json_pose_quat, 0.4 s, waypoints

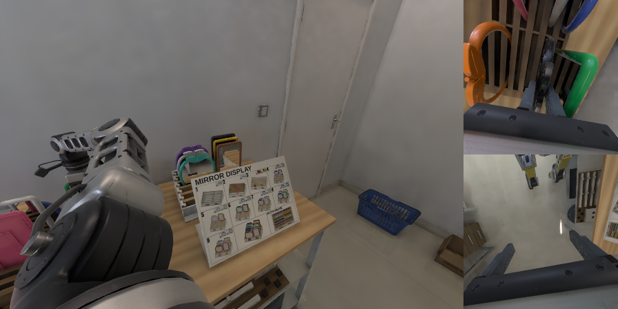R 323 -109 405, 0 0 -100, 0 100 0, 110. L -72 757 179, 0 0 -100, 11 99 0, 22. Base. Head 55 25. Camera 93 76 563, 52 74 -42, 82 -57 0
{"right": {"position": [0.323, -0.109, 0.405], "rotation": [0.000, 0.000, 1.000, 0.001], "gripper": 0.110}, "left": {"position": [-0.072, 0.757, 0.179], "rotation": [0.001, -0.056, -0.998, 0.002], "gripper": 0.022}, "base": [0.000, 0.000, 0.000], "head": [0.961, 0.436]}

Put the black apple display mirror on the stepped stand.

{"right": {"position": [0.323, -0.110, 0.405]}, "left": {"position": [-0.072, 0.757, 0.174]}}
